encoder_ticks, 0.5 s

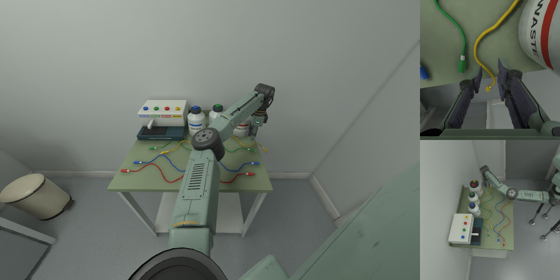R joints 29 88 72 51 -76 -103 52, 630 -544 62, 1 0 -100, 76 -65 0, 26. Torso joints 619. Base. Head -30 41. Camera 229 -42 557, 65 -38 -66, -50 -87 0
2383,3049,2862,2623,1182,877,2644,26,619,0,0,2048,1707,2517

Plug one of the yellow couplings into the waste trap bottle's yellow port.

2441,3086,2888,2569,1203,854,2742,26,619,0,0,2048,1707,2517
